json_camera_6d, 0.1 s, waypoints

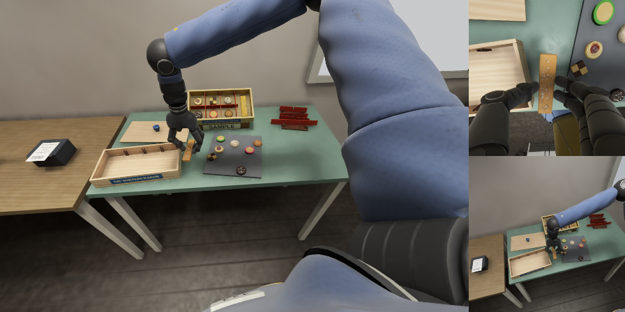R -190 -37 774, 1 69 72, 100 2 -4, 26, tips 0 -25 176, 15 23 178, -15 23 177. Base. Camera 631, 0 -69 -72
{"arm": {"position": [-0.190, -0.037, 0.774], "rotation": [0.036, -0.719, 0.694, 0.999, 0.017, -0.035], "gripper": 0.026, "thumb": [0.000, -0.025, 0.176], "index": [0.015, 0.023, 0.178], "middle": [-0.015, 0.023, 0.177]}, "base": [0.000, 0.000, 0.000]}

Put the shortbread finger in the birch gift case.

{"arm": {"position": [-0.268, -0.031, 0.769], "rotation": [-0.075, -0.721, 0.688, 0.997, -0.058, 0.048], "gripper": 0.011, "thumb": [0.000, -0.019, 0.173], "index": [0.015, 0.019, 0.176], "middle": [-0.015, 0.019, 0.176]}, "base": [0.000, 0.000, 0.000]}
